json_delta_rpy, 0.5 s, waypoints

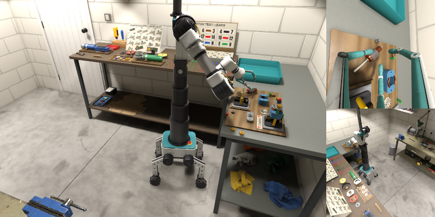R 521 29 927, 69 26 -67, 64 -65 41, 56, tips 0 -34 199, 30 18 199, -30 18 199. Base. Camera 22 -1445 1658, -9 83 -54, 100 9 -2

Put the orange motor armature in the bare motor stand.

{"arm": {"position": {"x": 1.3, "y": 4.1, "z": -50.6}, "rotation": {"roll": 4.8, "pitch": -4.2, "yaw": -0.2}, "thumb": {"thumb_x": 0.0, "thumb_y": -0.1, "thumb_z": 0.0}, "index": {"index_x": 0.7, "index_y": -0.1, "index_z": 0.0}, "middle": {"middle_x": 0.0, "middle_y": -0.1, "middle_z": 0.0}}, "base": {"forward": 0.0, "left": -0.1, "turn_left": 0.0}}
